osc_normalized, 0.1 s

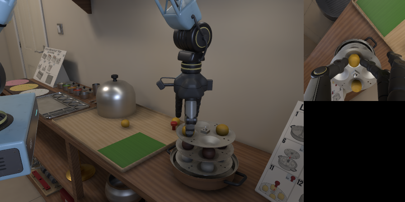R 620 3 997, 0 0 -100, 44 90 0, 31, tips 0 -29 175, 30 101 174, 0 26 178, -30 102 173. Camera 260 -597 1328, 34 88 -34, 93 -37 -1

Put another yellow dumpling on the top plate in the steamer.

[0.001, 0.000, 0.011, 0.000, 0.000, 0.000, 0.56, 0.000, -0.012, 0.001, 0.000, 0.000, 0.000, 0.000, 0.000, 0.000, 0.000, 0.000, 0.000]
